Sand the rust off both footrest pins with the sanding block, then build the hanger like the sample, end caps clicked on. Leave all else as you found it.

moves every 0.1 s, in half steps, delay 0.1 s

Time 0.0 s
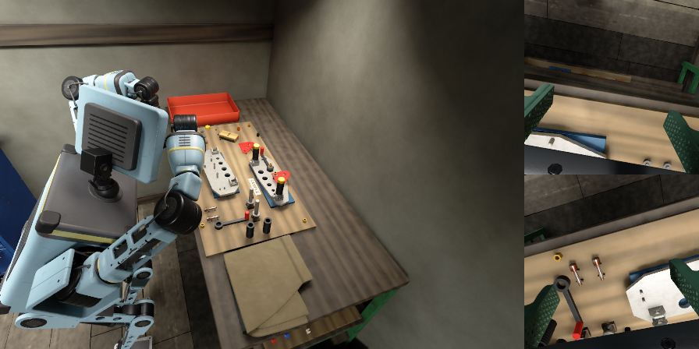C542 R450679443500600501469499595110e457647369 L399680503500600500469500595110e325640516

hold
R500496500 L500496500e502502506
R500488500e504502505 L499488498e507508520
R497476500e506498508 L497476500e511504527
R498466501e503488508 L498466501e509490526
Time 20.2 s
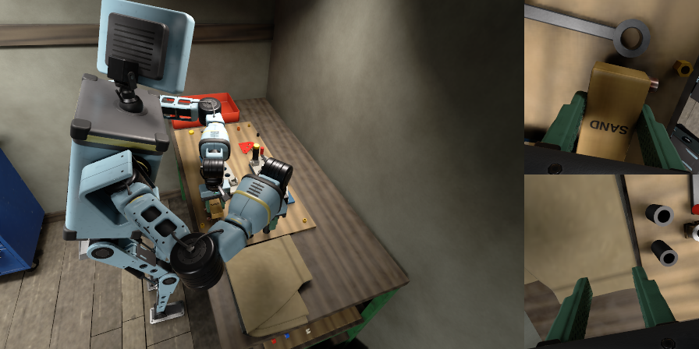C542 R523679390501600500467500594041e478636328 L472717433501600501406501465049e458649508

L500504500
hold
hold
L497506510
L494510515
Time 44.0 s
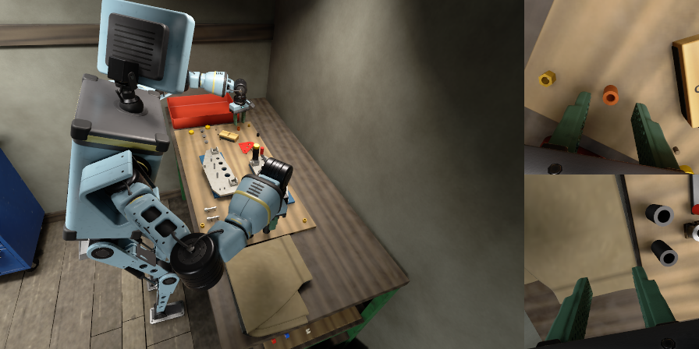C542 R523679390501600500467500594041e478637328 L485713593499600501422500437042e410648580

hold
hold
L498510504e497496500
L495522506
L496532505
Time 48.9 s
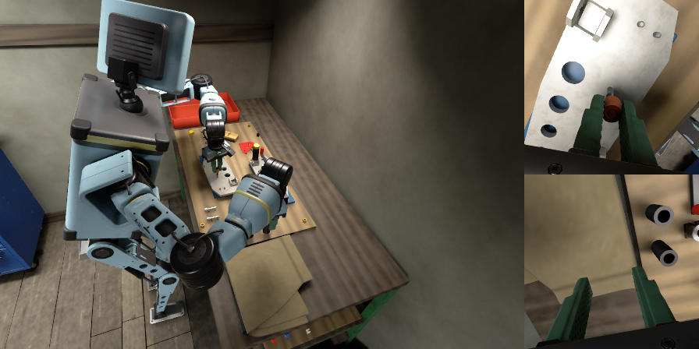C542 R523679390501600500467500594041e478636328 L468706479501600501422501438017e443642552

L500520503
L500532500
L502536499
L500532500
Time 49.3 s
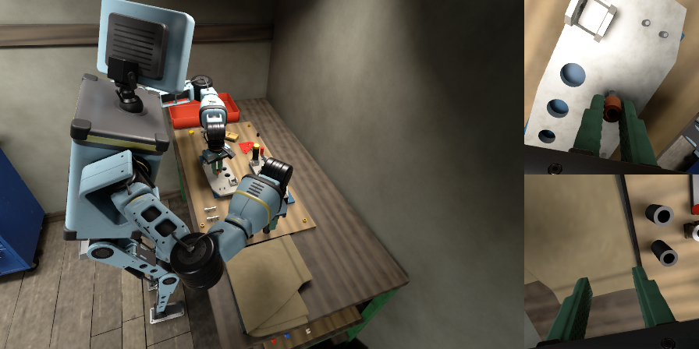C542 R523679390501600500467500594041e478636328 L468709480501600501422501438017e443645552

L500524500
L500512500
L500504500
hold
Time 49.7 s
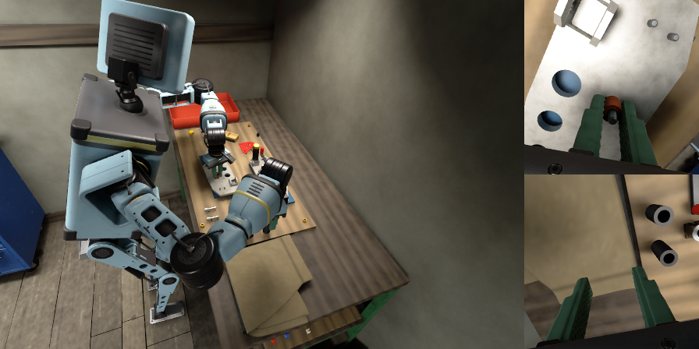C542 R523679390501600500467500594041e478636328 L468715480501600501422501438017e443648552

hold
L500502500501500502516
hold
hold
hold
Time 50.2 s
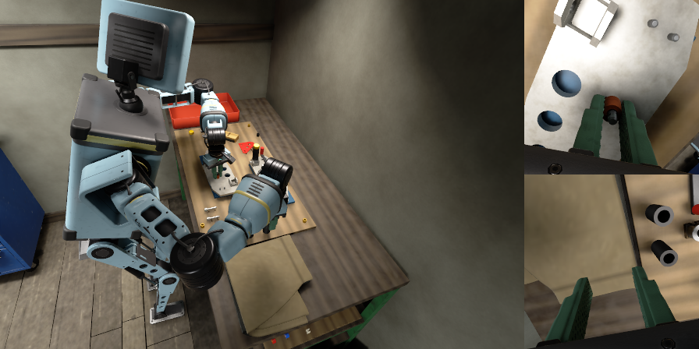C542 R523679390501600500467500594041e478636328 L468715480500600501422501438017e443648552

hold
hold
L500500500
hold
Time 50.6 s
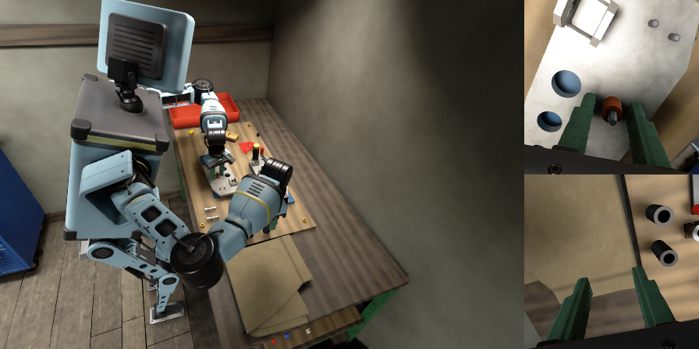C542 R523679390501600500467500594041e478636328 L468715480500600501422501438033e443648552

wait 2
L503472498500500500508
L509446496500502500500e504462495
L532438483500512500500
L559444468500522500500
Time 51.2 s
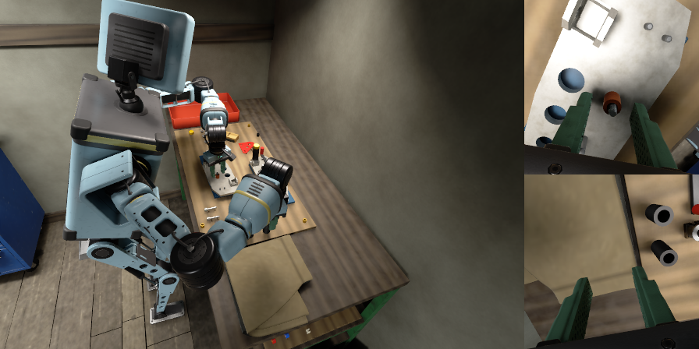C542 R523679390501600500467500594041e478636328 L468711480500600501422501438039e444644551

L577466456500528500500
L589490452500530500500
L592506450500530500500
L592516450500532500500
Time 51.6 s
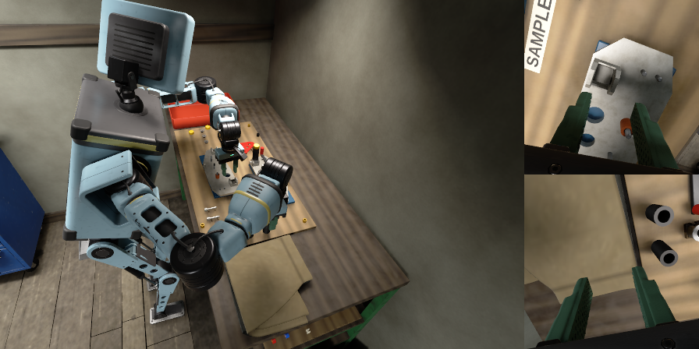C542 R523679390501600500467500594041e478637328 L485702471500600501411501455041e450641539

L591526451500532497500
L583536457500530497500
L557544469500522497500
L531546484499516498500
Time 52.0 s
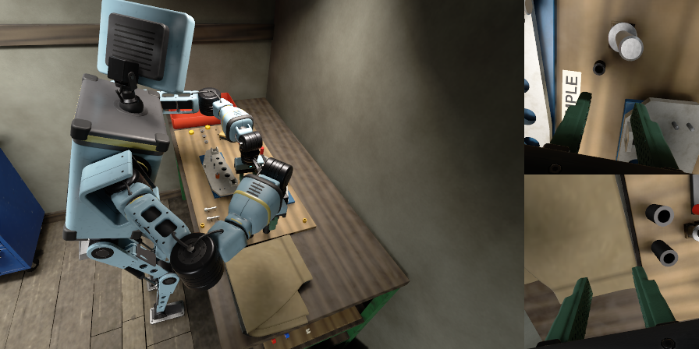C542 R523679390501600500467500594041e478637328 L504706460500600502403501477041e456645520

L514532495499510498500
L507516500
hold
hold
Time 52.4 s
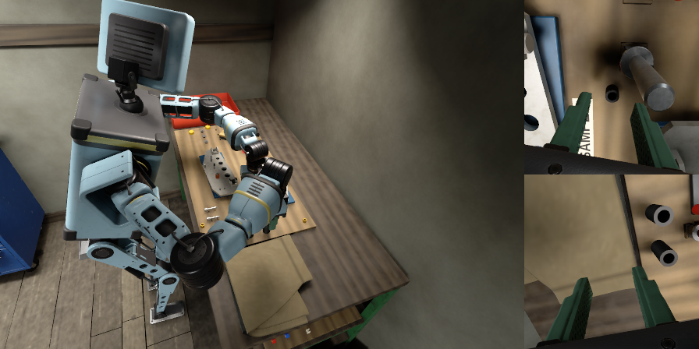C542 R523679390501600500466500594041e478637328 L509713458501600502401501485041e457649515

hold
hold
L498510504
L495522506
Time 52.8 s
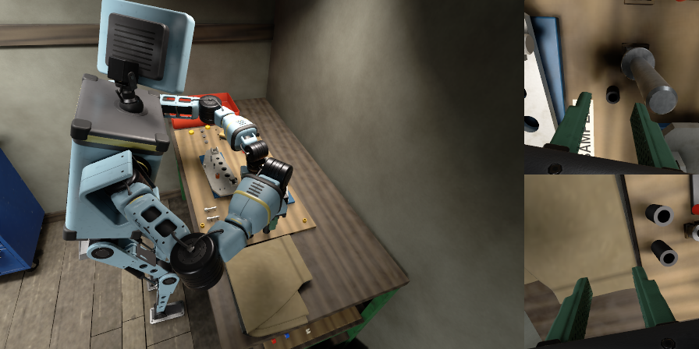C542 R523679390501600500467500594041e478637328 L509713458501600502401501485041e457650515

L496534505
L500538503
L500534500
L500524500
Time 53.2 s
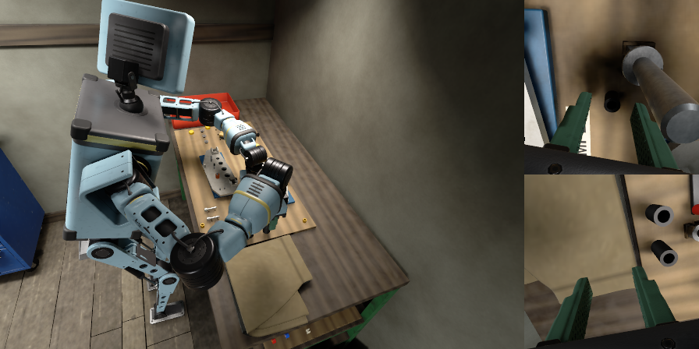C542 R523679390501600500467500594041e478637328 L508721459501600502401501485041e457653515

L499514498
hold
L500500500
L500500500500500500460
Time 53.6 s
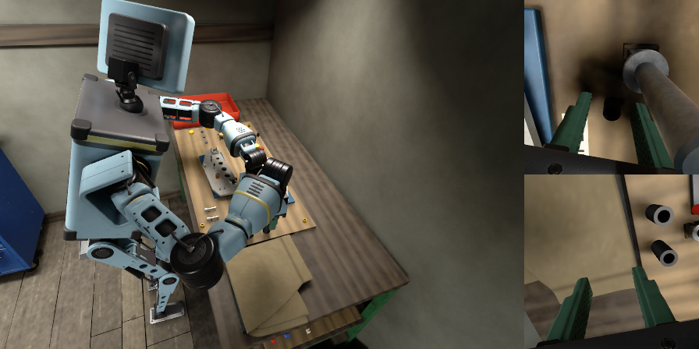C542 R523679390501600500467500594041e478637328 L508723459501600502401501485041e457655515

hold
hold
hold
hold
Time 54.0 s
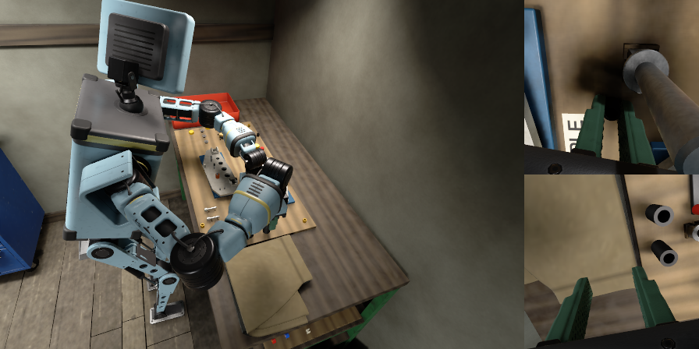C542 R523679390501600500467500594041e478637328 L508723459501600502401501485014e457655515

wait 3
L498476501
L495450504
L485430514500496500500
L471424525500492500500
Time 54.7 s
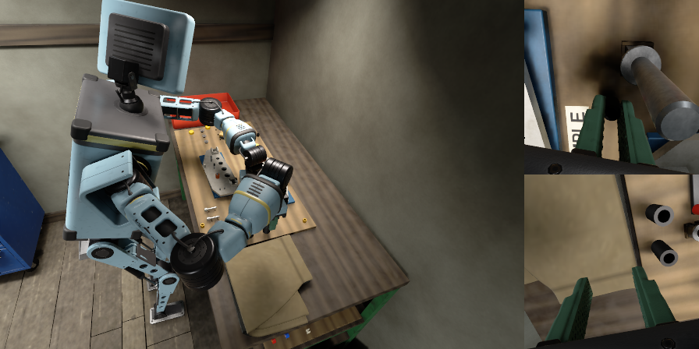C542 R523679390501600500467500594041e478637328 L508718459501600502401501485014e457652516

L454430538501490502500
L441446548501486502500
L432462552498484501500
L425476557500484503500e466476581
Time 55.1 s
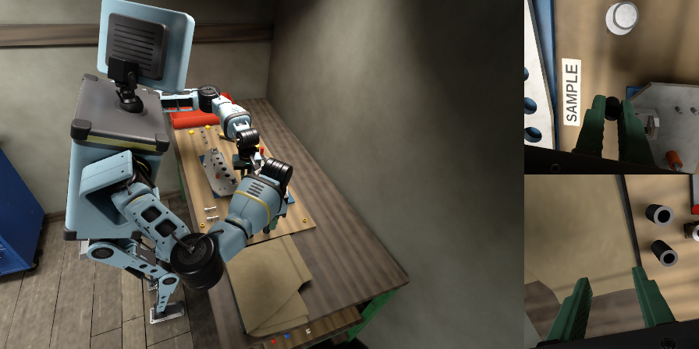C542 R523679390501600500467500594041e478637328 L500705465501600502402502479014e454643530

L423486561501484502500
L423490561501484502500
L423496561500486503500
L425496560500486503500
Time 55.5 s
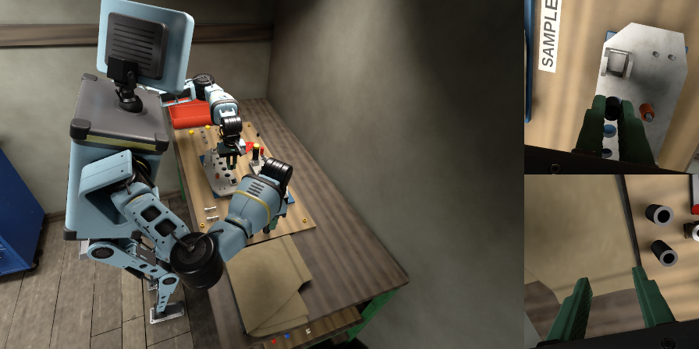C542 R523680390501600500467500594041e478636328 L482699480501600502406502465014e446639547

L428504557501484502500
L434514553501486502500
L454528535501490502500
L478534517500492500500
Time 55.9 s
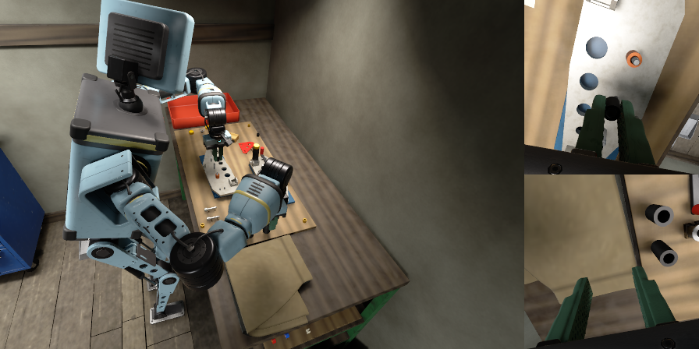C542 R523679390501600500467500594041e478636328 L466700492501600501411501455014e434639562

L492524506
L497512502
hold
hold
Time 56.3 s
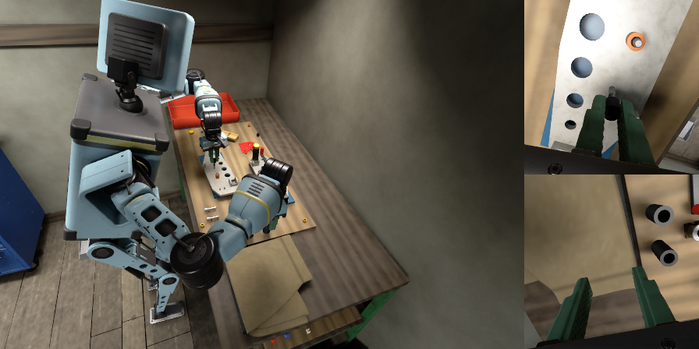C542 R523679390501600500467500594041e478636328 L463705494501600501412501452014e432642565

hold
L500510500
L500522503
L500534503e502512499
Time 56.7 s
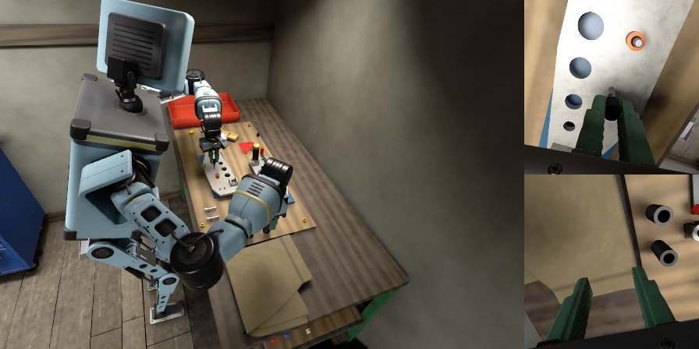C542 R523679390501600500467500594041e478636328 L462707495501600501412501452014e432643565

L500538500
L502534499
L500526500
L500514500
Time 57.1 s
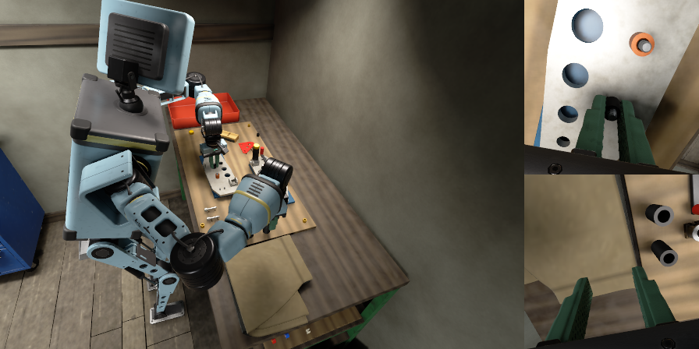C542 R523679390501600500467500594041e478636328 L462714495501600501412501452014e432646564

L500504500
hold
hold
L500500500500500500516
hold
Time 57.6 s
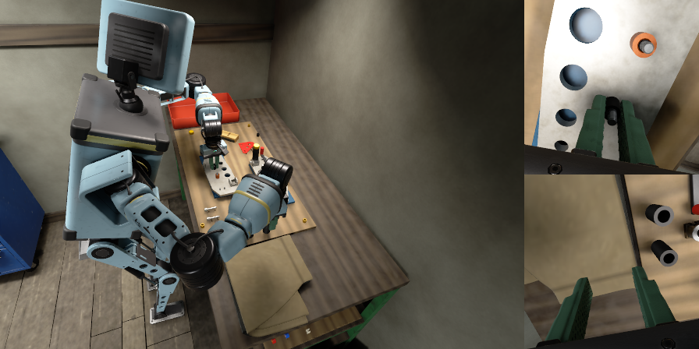C542 R523679390501600500467500594041e478636328 L462715495501600501412501452014e432648564

hold
hold
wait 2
R478512511 L500476503500500500512
R455524527 L496450511500504500500
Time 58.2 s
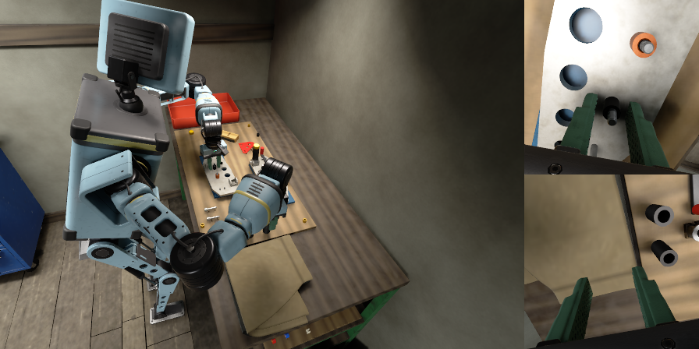C542 R523679390501600500467500594041e478636328 L462715495501600501412501452030e432648564

R436534539 L487440535500514500500
R424540545 L479442561500526500500
R416544549501500502500 L472452579501530502500
R416544549 L470464589501532502500e414480556
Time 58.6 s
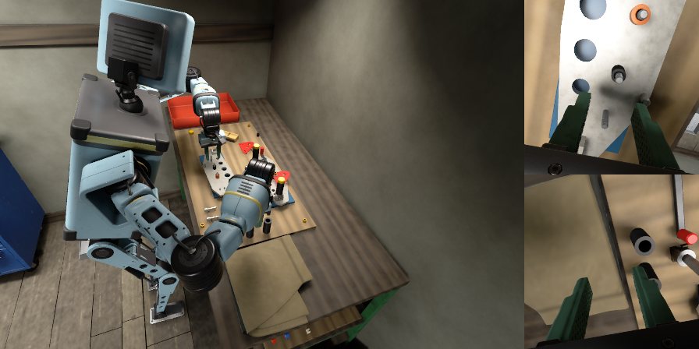C542 R512685397501600500467500594041e478638328 L461705500501600501409501459042e425641571

R418544548 L469474591500532500500e404488553
R418544548 L468476593500532500500e401494545
R419546549 L468476593501532502500e404496536
R424546545 L469476591501530502500
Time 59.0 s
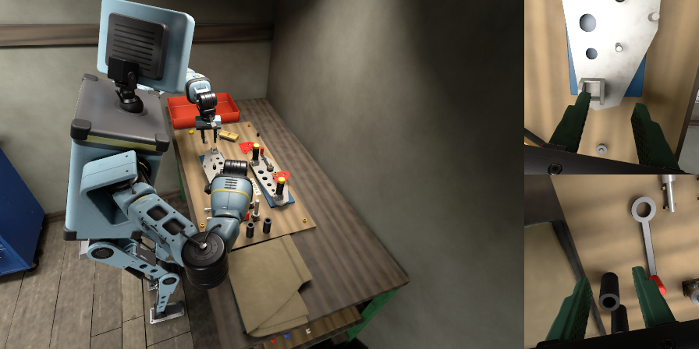C542 R491697409501600500467500594041e482640333 L453696522501600501401501485042e404638582

R443544534 L470476593500530500500
R463538521 L469478591500532500500
R481524512e512504516 L469476591501532502500
R494512505 L468474593501532502500
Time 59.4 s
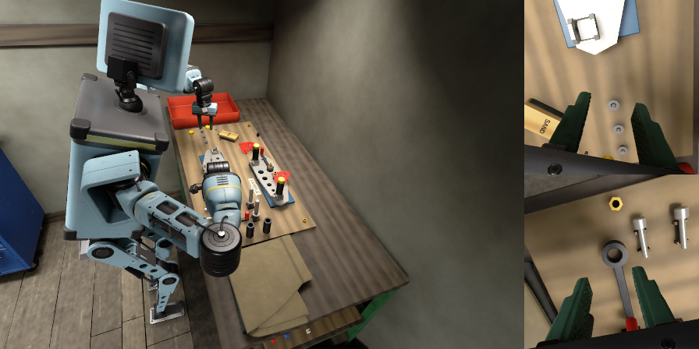C542 R479706417501600500467500594041e489643341 L447691540500600500400500506042e383640587

L468476593501532502500
L469476591502532499500
L469476591502532499500
L470476589501530502500
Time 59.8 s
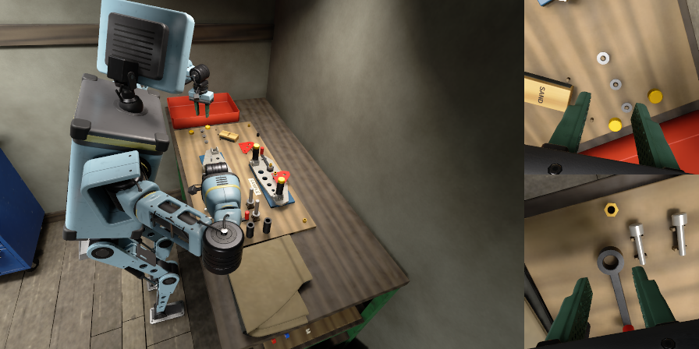C542 R478708418501600500467500594041e490643342 L439685563500600500405500532042e366642588

L476482574501526502500
L483488553500520500500
L490492530
L497496512503504500500
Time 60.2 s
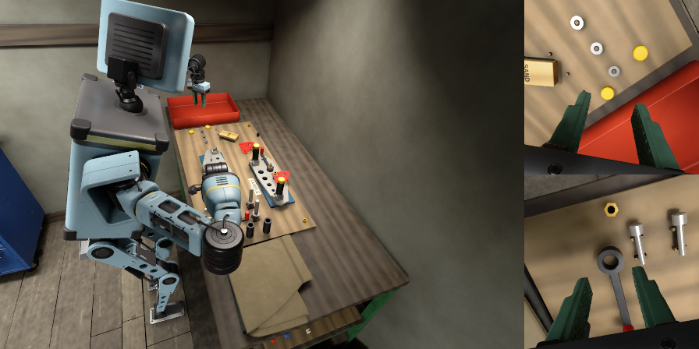C542 R478708418500600500467500594041e490643342 L433681580500600500414500550042e358643586

hold
L500500500
hold
hold
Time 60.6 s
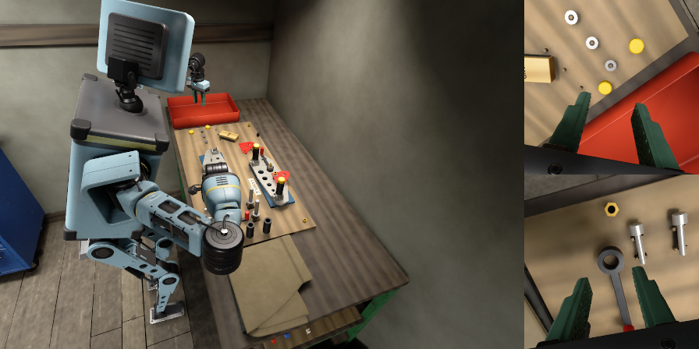C542 R478708418500600500467500594041e490643342 L433681581499600501414499552042e358643586

R499508498
R500520497
R500532497
R502542499
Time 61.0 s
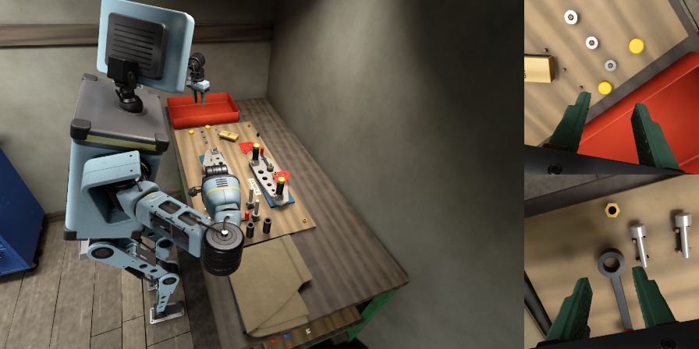C542 R478711417501600500467500594041e489644342 L433681581499600501414499552042e358643586

R500546500500498500500
R500542500
R500534500
R500524500
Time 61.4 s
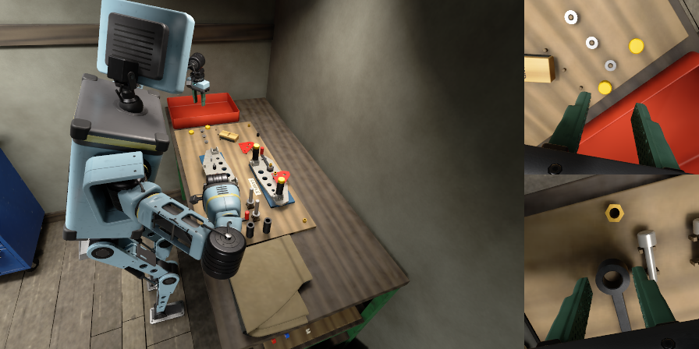C542 R478721417500600500466501594041e490649343 L433681581499600501414499552042e358643586

R500512500
hold
hold
R500500500500500500460
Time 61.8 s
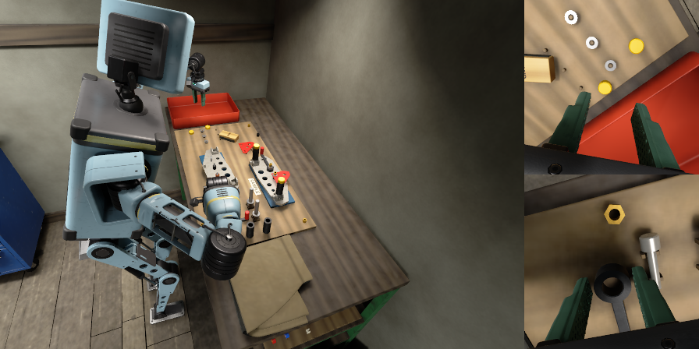C542 R478723417501600500466500594041e490651343 L433681581499600501414499552042e358643586

hold
hold
hold
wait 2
R498474507500504500500
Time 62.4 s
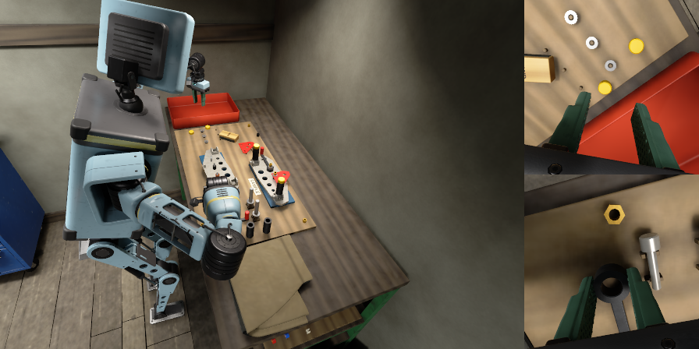C542 R478723417501600500466500594031e490651343 L433681581499600501414499552042e358643586

R497450520500512500500e512472516
R495442549500536500500e529468548
R490446576500560500500e540476582
R488458593500568500500e542484604
